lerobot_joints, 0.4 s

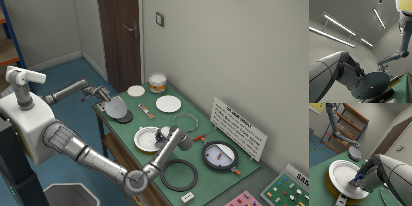R joints 22 66 -9 89 125 -78 -66, 566 -404 83, 6 42 -91, 22 88 42, 3, tips 17 40 134, 26 59 135, 6 60 134, -11 46 60. L joints 23 31 -14 91 141 -62 -83, 581 70 99, 8 -95 -29, -3 29 -96, 0, tips 17 -40 133, 25 -52 135, 7 -52 134, -11 -47 60. Torso joints 660. Base. Camera -311 -1176 1402, 55 51 -66, 68 -73 0
{"right_j1.pos": 21.7, "right_j2.pos": 66.2, "right_j3.pos": -8.6, "right_j4.pos": 89.3, "right_j5.pos": 125.4, "right_j6.pos": -78.1, "right_j7.pos": -66.2, "right_grip.pos": 3, "right_thumb_x.pos": 16.9, "right_thumb_y.pos": 40.5, "right_thumb_z.pos": 133.9, "right_index_x.pos": 26.3, "right_index_y.pos": 59.0, "right_index_z.pos": 135.1, "right_middle_x.pos": 6.3, "right_middle_y.pos": 59.9, "right_middle_z.pos": 134.3, "right_ring_x.pos": -10.7, "right_ring_y.pos": 46.4, "right_ring_z.pos": 60.0, "left_j1.pos": 23.3, "left_j2.pos": 30.9, "left_j3.pos": -14.3, "left_j4.pos": 91.1, "left_j5.pos": 141.3, "left_j6.pos": -61.6, "left_j7.pos": -83.2, "left_grip.pos": 0, "left_thumb_x.pos": 17.0, "left_thumb_y.pos": -40.4, "left_thumb_z.pos": 133.2, "left_index_x.pos": 25.2, "left_index_y.pos": -52.1, "left_index_z.pos": 134.8, "left_middle_x.pos": 6.6, "left_middle_y.pos": -52.0, "left_middle_z.pos": 134.3, "left_ring_x.pos": -10.7, "left_ring_y.pos": -47.0, "left_ring_z.pos": 60.1, "t1.pos": 659.6, "forward.pos": 0.0, "left.pos": 0.0, "turn_left.pos": 0.0}

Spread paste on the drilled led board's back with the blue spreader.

{"right_j1.pos": 24.3, "right_j2.pos": 62.7, "right_j3.pos": -12.4, "right_j4.pos": 96.6, "right_j5.pos": 120.1, "right_j6.pos": -71.4, "right_j7.pos": -58.8, "right_grip.pos": 0, "right_thumb_x.pos": 16.9, "right_thumb_y.pos": 87.5, "right_thumb_z.pos": 105.9, "right_index_x.pos": 19.2, "right_index_y.pos": 32.6, "right_index_z.pos": 120.6, "right_middle_x.pos": 5.2, "right_middle_y.pos": 39.9, "right_middle_z.pos": 123.3, "right_ring_x.pos": -10.7, "right_ring_y.pos": 46.2, "right_ring_z.pos": 60.3, "left_j1.pos": 23.3, "left_j2.pos": 30.9, "left_j3.pos": -14.3, "left_j4.pos": 91.1, "left_j5.pos": 141.3, "left_j6.pos": -61.6, "left_j7.pos": -83.2, "left_grip.pos": 0, "left_thumb_x.pos": 15.0, "left_thumb_y.pos": -85.5, "left_thumb_z.pos": 106.2, "left_index_x.pos": 17.5, "left_index_y.pos": -28.2, "left_index_z.pos": 120.9, "left_middle_x.pos": 4.4, "left_middle_y.pos": -33.9, "left_middle_z.pos": 122.2, "left_ring_x.pos": -10.7, "left_ring_y.pos": -47.1, "left_ring_z.pos": 60.1, "t1.pos": 659.3, "forward.pos": 0.0, "left.pos": 0.0, "turn_left.pos": 0.0}
